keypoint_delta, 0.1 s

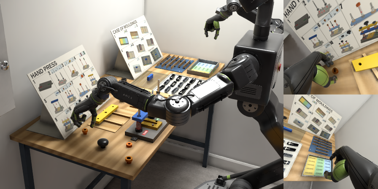R 408 597 2027, 0 100 -1, -69 0 72, 27, tips 15 18 125, 15 75 126, 7 44 74, -10 40 66, -21 39 60. L -216 780 1329, 1 100 0, 98 -1 -19, 38, tips 15 -21 124, 23 -73 125, 6 -73 125, -10 -40 66, -21 -39 59. Base. Camera 828, 1 43 90, 100 -2 0

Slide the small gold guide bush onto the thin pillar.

R500500500503500496497500503t501500500i500500500m499500499r500500499l501500499 L499503501504501498495500499t500500500i500500500m501499500r500500500l500500501 B500500500
